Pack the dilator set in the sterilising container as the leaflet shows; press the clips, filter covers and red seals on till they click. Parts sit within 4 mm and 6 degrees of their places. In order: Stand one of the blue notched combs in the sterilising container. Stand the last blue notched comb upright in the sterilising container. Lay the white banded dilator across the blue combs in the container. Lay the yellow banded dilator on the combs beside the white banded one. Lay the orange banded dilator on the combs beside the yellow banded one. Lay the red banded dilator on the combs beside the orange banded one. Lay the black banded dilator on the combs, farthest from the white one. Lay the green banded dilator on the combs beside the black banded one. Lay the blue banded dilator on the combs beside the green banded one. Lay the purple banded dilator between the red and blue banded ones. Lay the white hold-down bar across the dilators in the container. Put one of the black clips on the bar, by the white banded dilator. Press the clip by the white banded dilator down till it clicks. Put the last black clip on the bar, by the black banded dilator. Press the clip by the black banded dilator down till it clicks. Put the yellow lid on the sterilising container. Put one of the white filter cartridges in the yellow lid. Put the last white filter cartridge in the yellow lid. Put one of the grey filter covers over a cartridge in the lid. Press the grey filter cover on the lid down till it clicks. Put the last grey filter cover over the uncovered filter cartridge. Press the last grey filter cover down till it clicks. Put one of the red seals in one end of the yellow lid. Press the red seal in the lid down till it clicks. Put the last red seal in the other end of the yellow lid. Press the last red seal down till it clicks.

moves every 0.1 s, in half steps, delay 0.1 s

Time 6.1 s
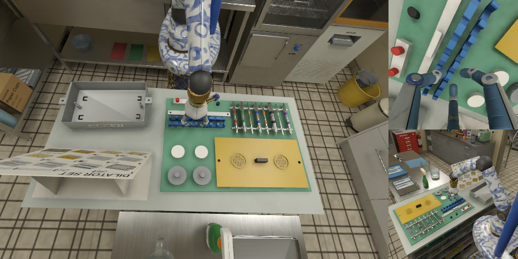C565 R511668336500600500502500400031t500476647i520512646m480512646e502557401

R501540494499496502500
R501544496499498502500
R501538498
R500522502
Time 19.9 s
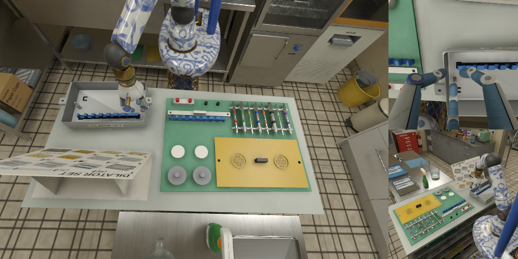C565 R452660346501600494409503542030t500477646i520511647m480512646e490554406

R539500499500464502500
R537500499500464502500
R537498499500464502500
R539500499500464502500
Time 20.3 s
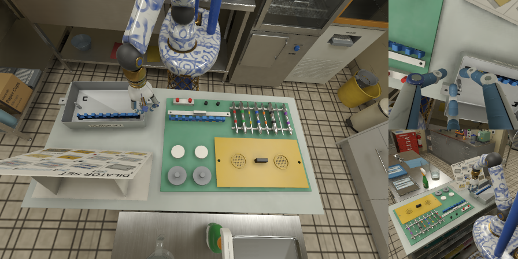C565 R461660345501600495401501515030t500477646i520511647m480512646e492552409

R539500499500464502500
R537498499500464502500
R539498499500464502500
R539500499502464501500
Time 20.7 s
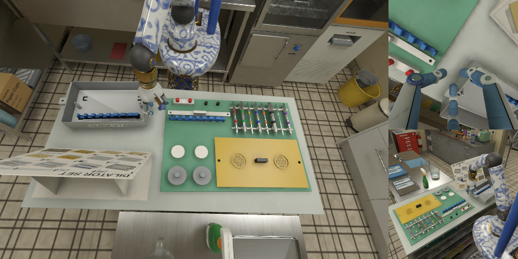C565 R470659345500600495401499487030t500477646i520511647m480512646e494551410

R535500500502466500500
R521500501500480500500
R506500501500494500500
hold
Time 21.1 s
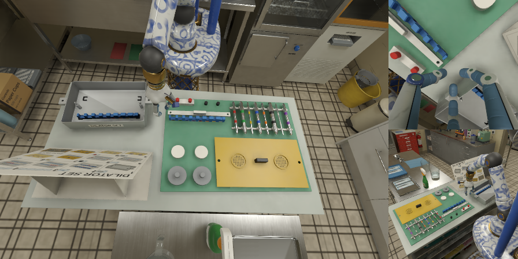C565 R476660345500600496405499467030t500477646i520511647m480512646e495550411

hold
R516500500500486500500
R533500500500470502500
R539498499500464502500
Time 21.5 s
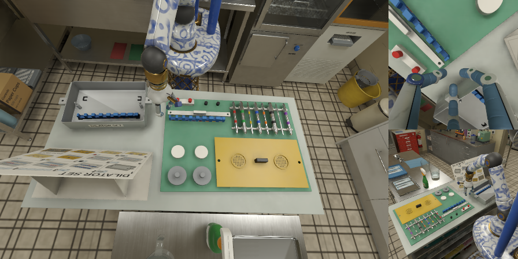C565 R478660345500600497408499460030t500477646i520511647m480512646e495550411

R539498499500462502500
R537500499500464500500
R539500499500464500500
R539500499500464502500
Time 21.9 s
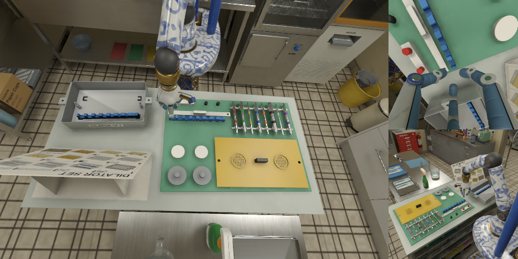C565 R487660345500600497423498436030t500477646i520511647m480512646e497550412

R539500499502464501500
R539500499502462500500
R537500499500464500500
R537500499500464500500
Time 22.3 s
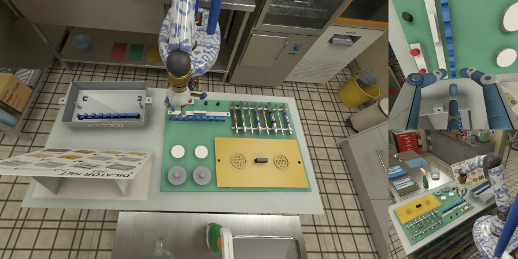C565 R496660344500600498445498417030t500477646i520511647m480512646e498550412

R539500499500464502500
R539500499500464502500
R539502499502464500500
R539504499502464500500
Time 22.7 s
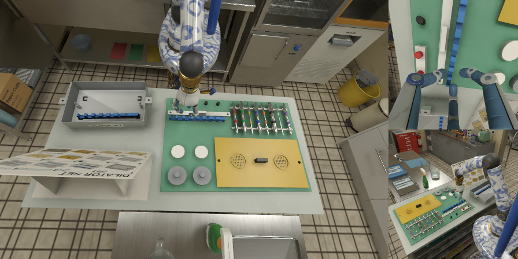C565 R504660344499600498471498404030t500477646i520511647m480512646e500550412

R541506498500464500500
R551510500500466500500
R558516500502470500500
R545526499502482500500
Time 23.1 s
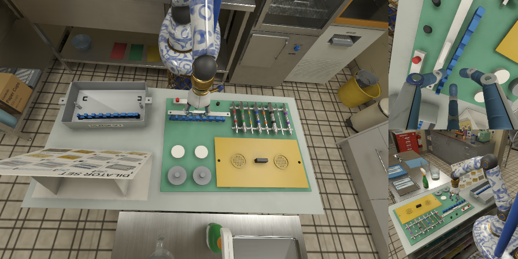C565 R515662344499600499497499400030t500477646i520511647m480512646e503552410

R525532500
R510520500
R502506500
hold
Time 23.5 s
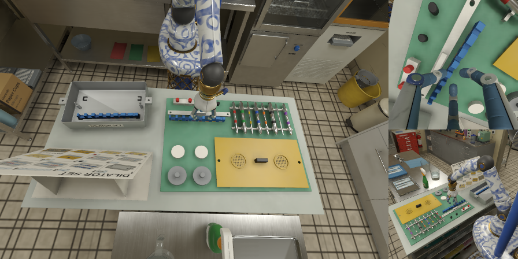C565 R520667344499600500502500400030t500477646i520511647m480512646e505554406

hold
hold
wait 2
R498520500
R498538500
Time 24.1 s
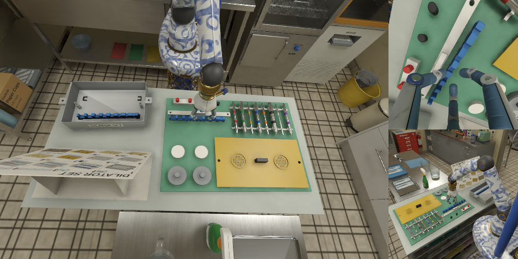C565 R520668343499600500502500400030t500477646i520511647m480512646e505554406

R500540498
R500534500498500500500
R498520500
R498506500
